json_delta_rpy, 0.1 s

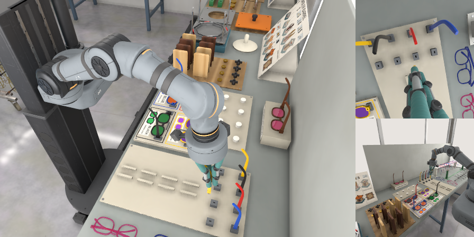R 639 -264 111, 16 -2 -99, 49 -87 10, 5. Camera 657 -666 768, -20 67 -72, 96 28 0

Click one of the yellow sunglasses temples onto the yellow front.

{"arm": {"position": {"x": -8.0, "y": 22.9, "z": -0.2}, "grip": 0.00}}
